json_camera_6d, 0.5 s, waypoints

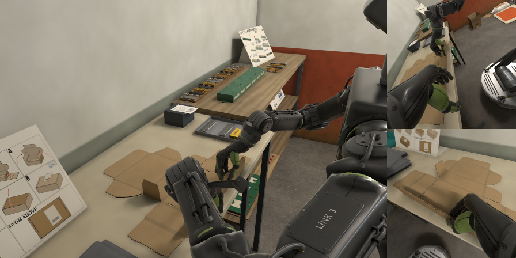R 112 170 983, -4 99 -11, -92 1 40, 0, tips 17 40 123, 18 53 124, 4 54 123, -12 53 120, -27 53 108. L 54 223 731, 14 90 41, -24 43 -87, 62, tips 15 -9 124, 21 -85 126, 4 -85 125, -12 -86 122, -27 -87 109. Base. Camera 638, -2 -90 -44
{"right": {"position": [0.112, 0.170, 0.983], "rotation": [-0.398, -0.116, -0.910, -0.917, 0.007, 0.399], "gripper": 0.000, "thumb": [0.017, 0.040, 0.123], "index": [0.018, 0.053, 0.124], "middle": [0.004, 0.054, 0.123], "ring": [-0.012, 0.053, 0.120], "little": [-0.027, 0.053, 0.108]}, "left": {"position": [0.054, 0.223, 0.731], "rotation": [0.959, -0.026, -0.283, -0.245, 0.432, -0.868], "gripper": 0.062, "thumb": [0.015, -0.009, 0.124], "index": [0.021, -0.085, 0.126], "middle": [0.004, -0.085, 0.125], "ring": [-0.012, -0.086, 0.122], "little": [-0.027, -0.087, 0.109]}, "base": [0.000, 0.000, 0.000]}

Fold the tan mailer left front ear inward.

{"right": {"position": [0.114, 0.179, 0.985], "rotation": [-0.401, -0.110, -0.910, -0.916, 0.023, 0.401], "gripper": 0.000, "thumb": [0.020, 0.072, 0.107], "index": [0.020, 0.039, 0.118], "middle": [0.005, 0.049, 0.121], "ring": [-0.012, 0.053, 0.120], "little": [-0.027, 0.053, 0.108]}, "left": {"position": [0.048, 0.260, 0.763], "rotation": [0.958, -0.032, -0.285, -0.244, 0.431, -0.869], "gripper": 0.062, "thumb": [0.015, -0.008, 0.124], "index": [0.021, -0.085, 0.126], "middle": [0.004, -0.086, 0.125], "ring": [-0.012, -0.086, 0.122], "little": [-0.027, -0.087, 0.109]}, "base": [0.000, 0.000, 0.000]}
